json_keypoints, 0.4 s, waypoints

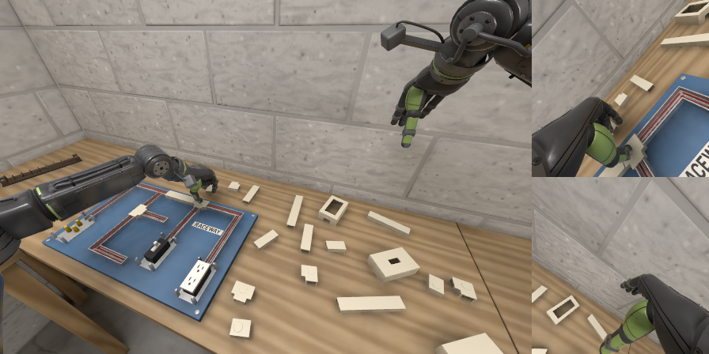R 560 -213 313, 1 0 -100, 98 -19 1, 96, tips 15 -12 123, 21 106 124, 4 106 125, -13 107 122, -28 104 102. L 573 284 47, 9 2 -100, -89 45 -7, 26, tips 13 -18 124, 15 -74 125, 6 -43 74, -10 -40 65, -21 -39 59. Base. Camera 105 12 492, 79 13 -59, 16 -99 0
{"right": {"points": [559.4, -213.5, 432.5, 503.2, -202.1, 312.2, 617.2, -224.0, 312.9], "thumb": [14.9, -12.0, 123.1], "index": [21.1, 105.7, 124.2], "middle": [3.9, 106.3, 125.3], "ring": [-12.5, 106.7, 121.6], "little": [-28.2, 104.4, 102.2]}, "left": {"points": [562.4, 282.0, 166.6, 552.8, 294.3, 45.5, 593.3, 273.6, 48.8], "thumb": [13.2, -18.0, 123.8], "index": [15.5, -74.3, 125.1], "middle": [6.3, -43.1, 73.5], "ring": [-9.9, -39.8, 65.5], "little": [-21.4, -39.2, 59.2]}, "base": [0.0, 0.0, 0.000]}

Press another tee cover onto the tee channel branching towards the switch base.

{"right": {"points": [563.7, -211.1, 431.3, 507.2, -200.0, 311.1, 621.2, -221.8, 311.5]}, "left": {"points": [560.0, 274.4, 174.6, 555.6, 283.6, 53.8, 585.3, 266.6, 56.3], "thumb": [15.8, -29.4, 122.6], "index": [16.0, -63.9, 123.6], "middle": [6.3, -43.5, 72.1], "ring": [-9.9, -39.6, 65.3], "little": [-21.0, -39.2, 58.1]}, "base": [0.0, 0.1, 0.000]}
